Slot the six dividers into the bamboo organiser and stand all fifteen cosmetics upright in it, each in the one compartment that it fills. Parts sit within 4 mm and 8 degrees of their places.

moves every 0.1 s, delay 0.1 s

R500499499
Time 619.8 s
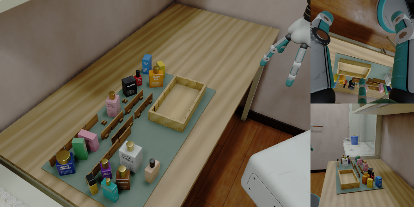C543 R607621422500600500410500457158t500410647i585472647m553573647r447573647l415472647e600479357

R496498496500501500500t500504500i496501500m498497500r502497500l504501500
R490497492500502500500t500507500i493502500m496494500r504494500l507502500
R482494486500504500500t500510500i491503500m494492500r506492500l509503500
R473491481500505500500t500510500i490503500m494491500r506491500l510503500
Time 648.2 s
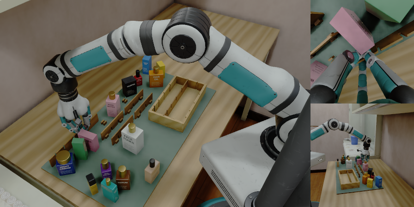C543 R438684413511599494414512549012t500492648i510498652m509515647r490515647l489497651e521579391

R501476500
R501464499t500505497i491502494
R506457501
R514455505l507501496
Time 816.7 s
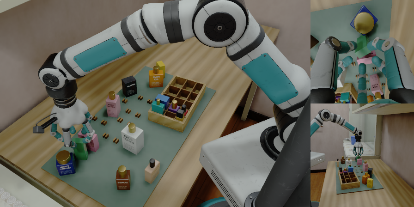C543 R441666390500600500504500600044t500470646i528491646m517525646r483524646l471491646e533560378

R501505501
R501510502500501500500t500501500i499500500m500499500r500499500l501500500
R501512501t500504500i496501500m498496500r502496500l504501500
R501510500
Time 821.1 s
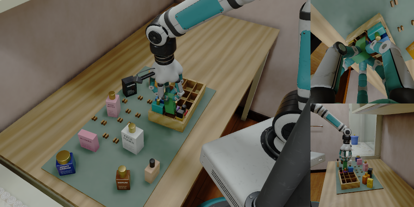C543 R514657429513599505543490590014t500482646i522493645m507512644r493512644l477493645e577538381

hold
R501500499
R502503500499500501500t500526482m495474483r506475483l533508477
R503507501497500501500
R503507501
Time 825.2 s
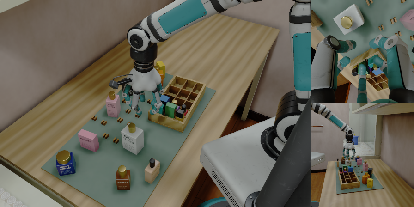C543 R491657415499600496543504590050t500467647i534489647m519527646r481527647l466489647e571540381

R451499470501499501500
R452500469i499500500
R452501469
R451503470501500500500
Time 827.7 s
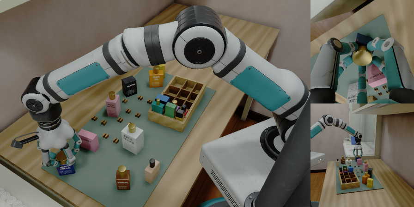C543 R431677379500600500541500591040t500473647i527491646m517524646r484522647l474492647e524570374

Rt500499499i500499500m499499500
Rt500511495i487504494m492489494r510485492l515504493
R502498500t500520491i477507487m486481488r517477485l526508486
R502491500t500521490i475509485m485479486r518476484l528509485
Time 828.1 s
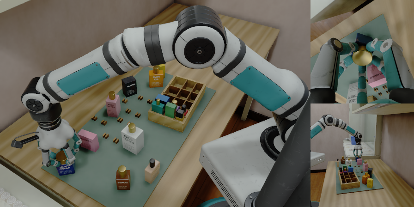C543 R431677379500600500541500591038t500473646i526491647m516522646r484522647l475492646e524570374

R501481500i475508485r517477484l526509485
R503471502l525508486
R507466505500498501500t500520489i473508484m483478484r517475482l526508484
R517466514500495501500t500522488i471509482m481475482r519473480l529509481
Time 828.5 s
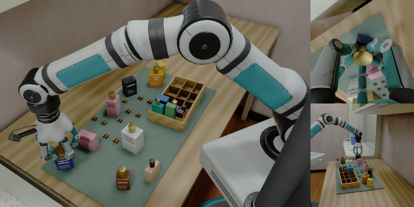C543 R432668380500600500540500591035t500475646i525492646m516521646r485521647l477493646e526568374

R527468524500493501500t500525486i468510479m480473479r521470477l532510478
R535473531500491501500t500526485i467511477m479472477r522469475l534511476
R538477535500489501500r522470475
R539482537500489500500
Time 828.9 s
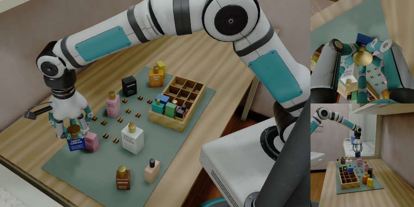C543 R444656390498600500530501596035t500476646i525492646m516521646r485521647l477493646e537557377

R540485537500489500500
R541487537500488501500
R542488538500488501500
R542491538501489501500
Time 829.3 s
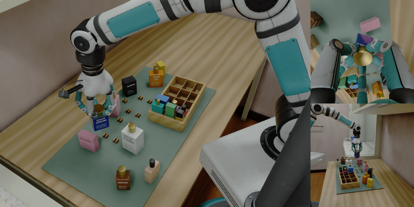C543 R460650407496600499512502599035t500476646i525492646m516521646r485521647l477493646e551548381

R542492538501489501500
R542493538500488501500
R542494538500488501500
R542496538501488501500
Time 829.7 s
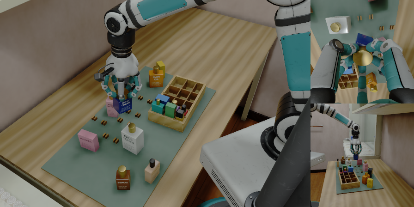C543 R478648423494600498495502600035t500476646i525492646m516521646r485521647l477493646e564542384

R542498538501488501500
R541500538501488501500
R541501539501489501500
R542503538501489501500
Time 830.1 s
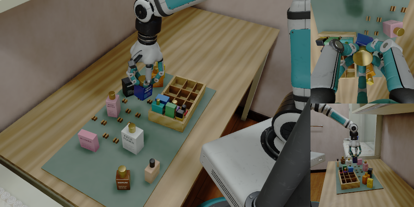C543 R495648439492600497478501597035t500476646i525492646m516521646r485521647l477493646e572540386

R542504538501488501500
R541509537501488501500
R539513536502489501500
R534519530502491500500
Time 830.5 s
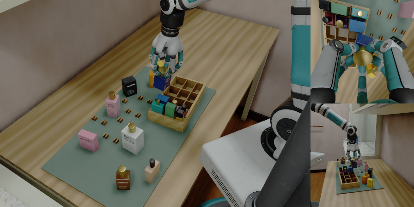C543 R512651456491600497461499592035t500476646i525492646m516521646r485521647l477493646e577540389

R527522523501493500500
R515521513
R506516505501498500500
R502508500i467511478m479472478r523471475
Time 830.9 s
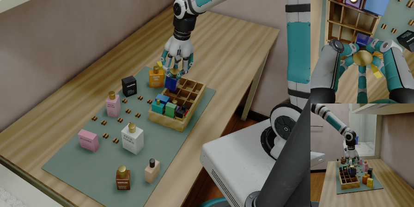C543 R521660464490599497454498589035t500476646i525492646m516521646r485521647l477493646e576541396

hold
hold
R500503499500501500500
R499506498
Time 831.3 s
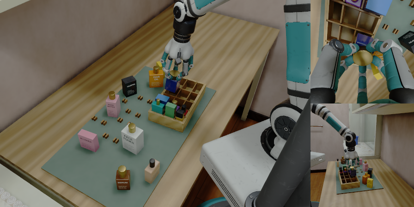C543 R521662464491600498453498588035t500476646i525492646m516521646r486521647l477493646e576542397

R500506498
R501503499
R505502501500500500500
R507501502
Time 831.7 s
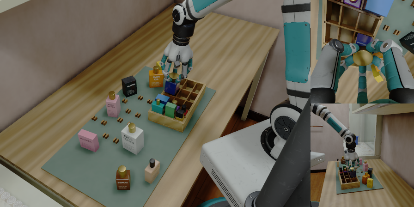C543 R521664464491600497454498589035t500476646i525492646m516521646r486521647l477493646e575542398

R506502501
R502504500500500499500
R498508498501500497500
R495511498502500495500
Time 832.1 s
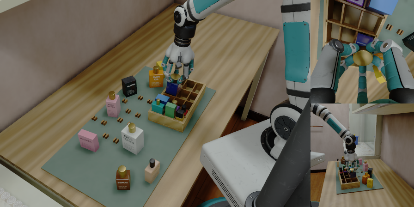C543 R522666465492600497454499589035t500476646i525492646m516521646r486521647l477493646e574543399

R495513498502500494500t501526484i468512478
R496513498502500495500
R498512498502500496500
R500509499t501520489i474509485m483478485r518476483l526509484
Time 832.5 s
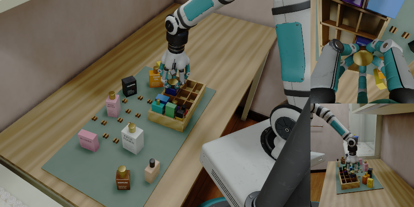C543 R520672464500600500453500588035t500476646i525493646m516521646r486521647l477493646e570545401

R501505500t500507497i491503496m494492496r507491496l510503496
Rt500499500i500500501m500500501r500500501l500499500
R501499499i501500500m501500500r500500499
R501500499t500500499m500500499r500500499l500500499
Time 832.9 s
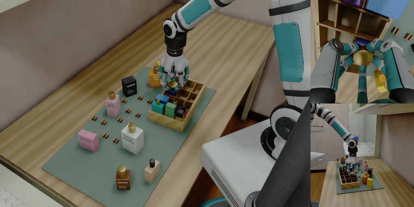C543 R520674464501600501453500589038t500474646i526492647m517523647r485522648l476492647e568546403

Rt500500499i500500499m500500499r500500499l500500499
Rt500498499i502499499m501502499r499502499l498500499
Rt500497500i503499500m502502500
R501498500t500498500i502500500
R501491499t500495500i505499500m503504500r497504500l495498500
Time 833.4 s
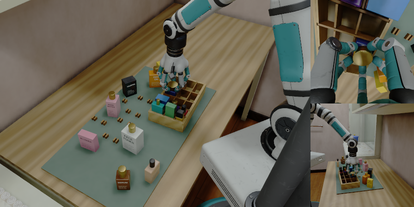C543 R520675464501600501453500589043t500471646i529491646m518525646r484524646l473492646e568546403

R499484498500501500500t500492500i507497500m504507500r495506500l491497500
R492479492500503500500t500489501i510496501m506509501r493508501l489496501
R483478485500506500500t500488501i511496501m507510501r492509500l488496501
R473479475500510500500m505506500
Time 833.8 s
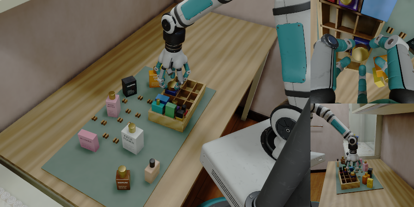C543 R517668462501600501456500590060t500462646i536488646m523531646r478530647l465489646e570545400

R465483469500513500500m502503500r497504500
R460486465500514501500
R458490464499515501500
R458493463499515501500
